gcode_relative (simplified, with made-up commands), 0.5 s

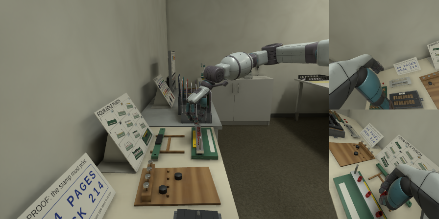R 633 -478 141, 1 0 -100, 95 30 1, 7, tips 21 42 153, 33 67 155, 9 72 154. L 725 149 589, 0 0 -100, -99 -12 0, 119, tips 22 14 152, 30 -130 154, 6 -130 154. Camera 868 541 479, -7 -96 -26, -100 8 -4

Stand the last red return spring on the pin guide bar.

T1 G91 G1 X-24.5 Y-76.5 Z-18.3 A0.3 B0.3 C-12.3 S0.0
